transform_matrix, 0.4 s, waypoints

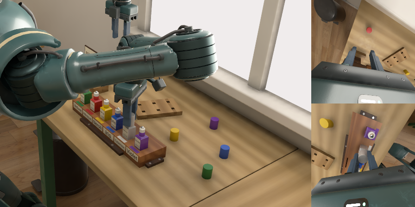R 344 -150 95, 0 0 -100, -85 -52 0, 25. L 566 229 167, 0 0 -100, 23 -97 0, 40. Base. Camera -242 -943 699, 57 66 -49, 79 -61 7
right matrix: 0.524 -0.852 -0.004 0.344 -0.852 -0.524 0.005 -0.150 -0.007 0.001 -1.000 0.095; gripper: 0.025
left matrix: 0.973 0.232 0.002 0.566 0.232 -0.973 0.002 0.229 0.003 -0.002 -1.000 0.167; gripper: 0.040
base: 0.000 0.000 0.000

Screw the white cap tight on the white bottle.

right matrix: 0.105 -0.994 0.004 0.346 -0.994 -0.105 0.014 -0.149 -0.013 -0.006 -1.000 0.095; gripper: 0.040
left matrix: 0.973 0.232 0.002 0.566 0.232 -0.973 0.002 0.229 0.003 -0.002 -1.000 0.166
